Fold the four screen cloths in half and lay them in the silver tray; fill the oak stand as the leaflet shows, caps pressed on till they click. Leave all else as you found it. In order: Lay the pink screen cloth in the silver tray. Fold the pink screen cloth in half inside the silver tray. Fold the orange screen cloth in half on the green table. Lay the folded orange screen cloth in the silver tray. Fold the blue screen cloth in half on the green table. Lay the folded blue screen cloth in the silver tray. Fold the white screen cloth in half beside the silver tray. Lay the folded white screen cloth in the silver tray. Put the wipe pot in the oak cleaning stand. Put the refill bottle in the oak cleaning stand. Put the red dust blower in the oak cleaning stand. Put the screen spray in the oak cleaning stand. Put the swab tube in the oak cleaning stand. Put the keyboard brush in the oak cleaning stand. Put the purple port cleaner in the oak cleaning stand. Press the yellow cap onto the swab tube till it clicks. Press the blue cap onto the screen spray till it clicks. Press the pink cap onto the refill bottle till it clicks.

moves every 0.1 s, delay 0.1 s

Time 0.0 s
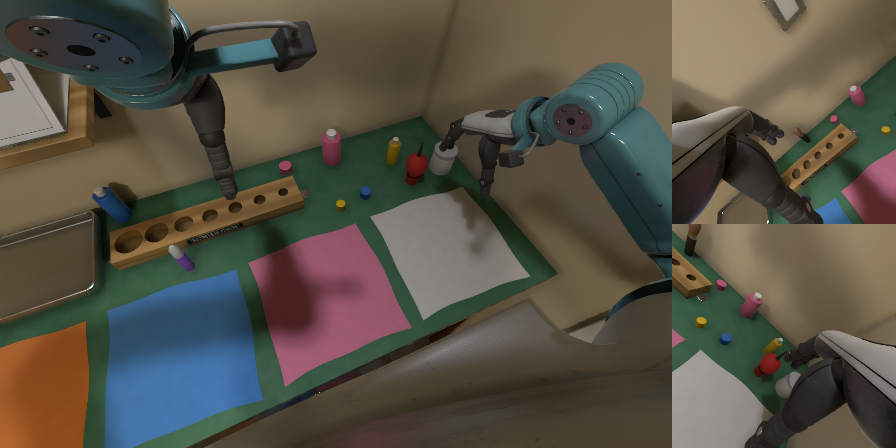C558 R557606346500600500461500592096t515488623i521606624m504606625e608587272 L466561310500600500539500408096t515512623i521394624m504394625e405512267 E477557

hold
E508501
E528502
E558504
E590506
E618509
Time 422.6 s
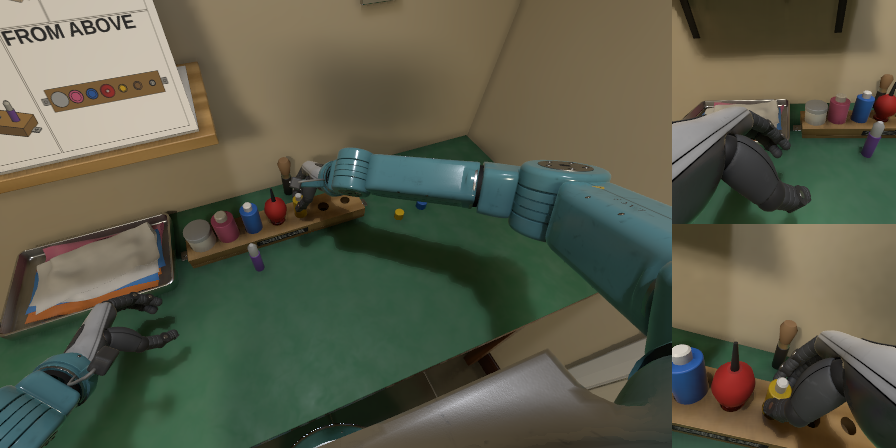C553 R478634365456590494486500599022t515528624i521564625m504564625e568576314 L427627294546579541567500426052t515486624i521419626m504420625e390590190 E480553

R500502500
hold
hold
hold
Rt500507499i500496499m500497499
Rt499500500i500499500m500499500
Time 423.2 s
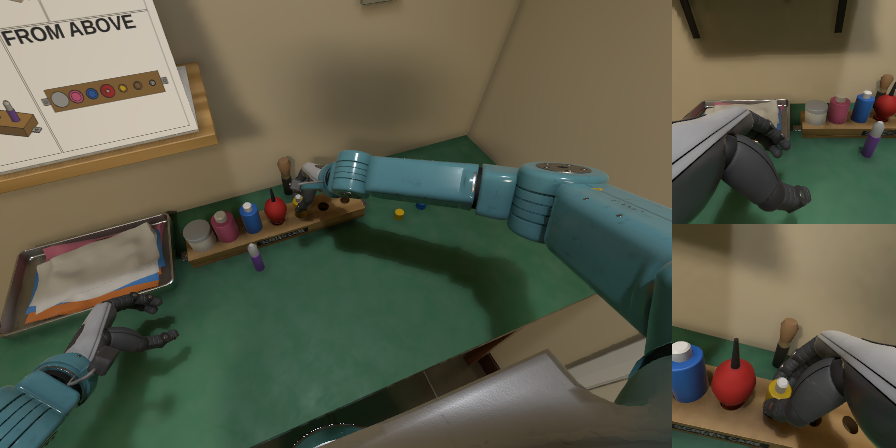C553 R478635365456590494486500599022t515528624i521564625m504564625e568577313 L427627294546579541567500426052t515486624i521419626m504420625e390590190 E480553

Rt500499500i500501500m500501500
Rt500499500i500502500m500502500
Rt500499500i500503500m500503500
Rt500498500i500503500m500503500
Rt500492500i500509500m500508500
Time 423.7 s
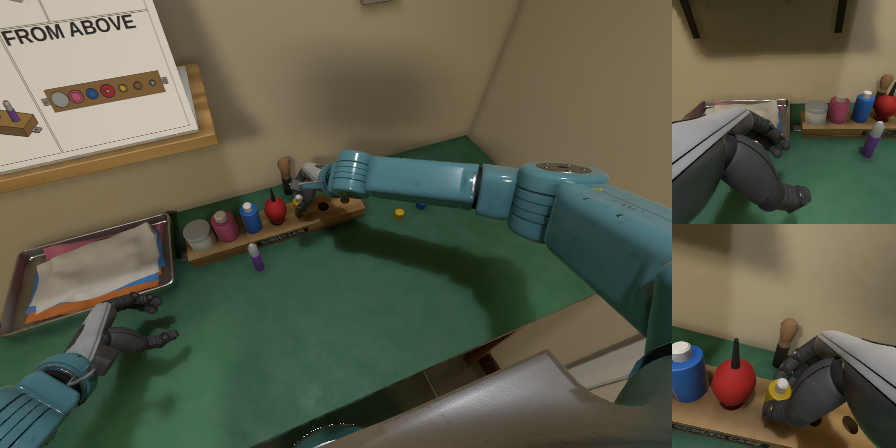C553 R478635365456590494486500599026t515525625i521566626m504566626e568577313 L427627294546579541567500426052t515486624i521419626m504420625e390590190 E480553

Rm500508500
Rt500495500
hold
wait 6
R501499500
R502497500
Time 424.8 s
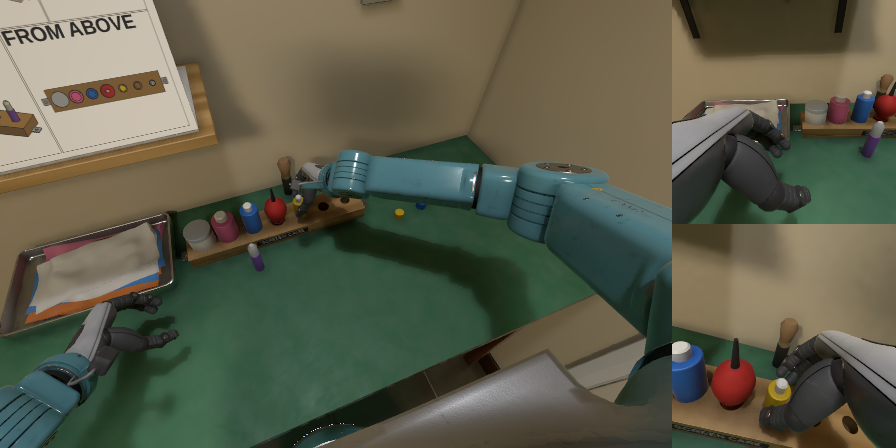C553 R478635365456590494486500599042t515518625i521575626m504575626e568577313 L427627294546579541567500426052t515486624i521419626m504420625e390590190 E480553

R503494500
R504492500e507493503
R506490500
R508489501
R507489501
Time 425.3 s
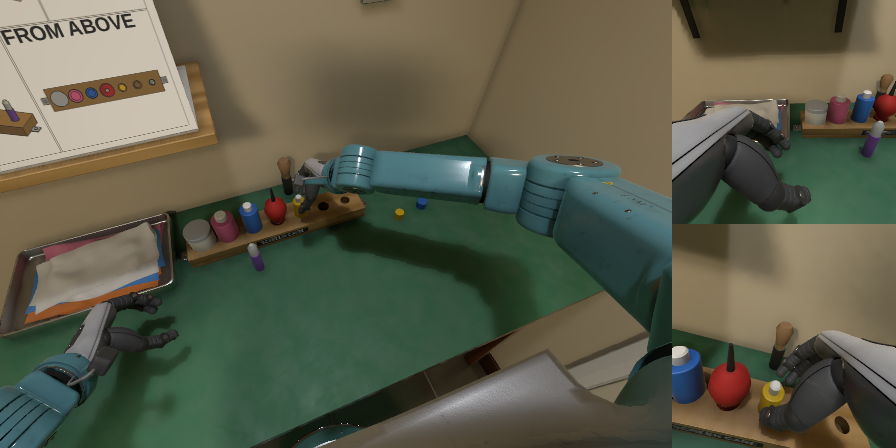C553 R480631365456590495486499599042t515518625i521575626m504575626e570574314 L427627294546579541567500426052t515486624i521419626m504420625e389590190 E480553

R507490502
R507492503500501501500t500501500
R508494506500503502500
R508495509500507503500m501499500
R507496512499511504500
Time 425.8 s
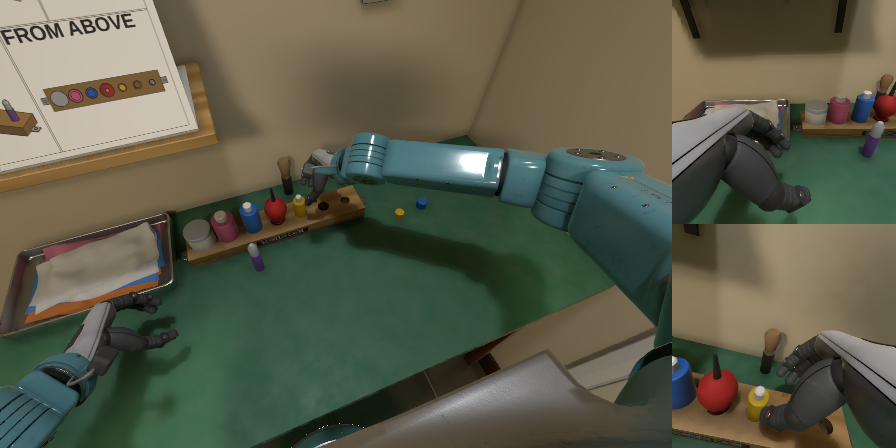C553 R484627367455589496488499599042t515518625i521575626m504575626e575572314 L427627294546579541567500426052t515486624i521419626m504420625e389590190 E480553

R506497513499513504500i500499500
R503499513500513504500
R499499513500513503500t500501500
R496500512500513503500
R494501512501512503500m500499500
